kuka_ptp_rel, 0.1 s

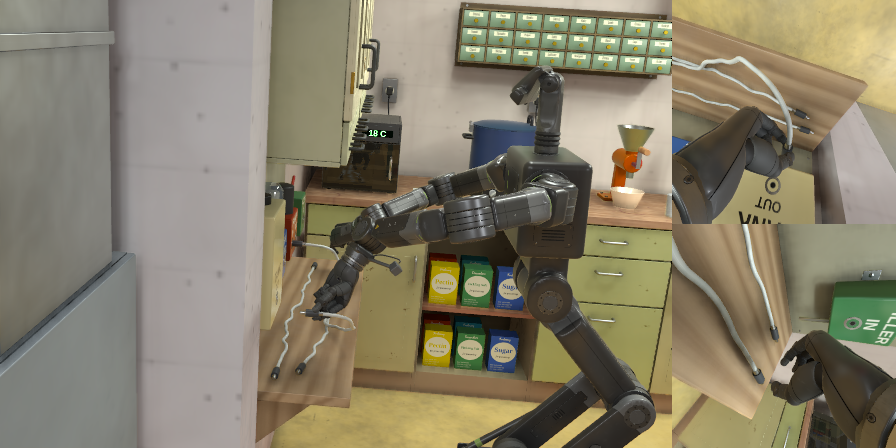R joints 57 49 -75 94 13 -83 37, 528 -393 67, -5 -70 -71, 100 -1 -7, 16, tips 15 25 125, 15 69 126, 7 43 74, -10 40 66, -21 39 60. L joints 94 50 -112 100 50 -66 -57, 558 350 142, 64 68 -37, 0 47 88, 4, tips 15 -34 124, 16 -60 125, 7 -45 63, -10 -44 55, -22 -41 51. Torso joints 297. Base. Camera 458 2012 794, 4 -97 -25, -100 -6 6

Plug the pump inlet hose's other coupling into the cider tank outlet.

R: PTP_REL {A1 -0.80, A2 0.11, A3 0.23, A4 -0.52, A5 -1.14, A6 0.27, A7 2.01}
R: GRIP(15.8)
L: GRIP(0.0)
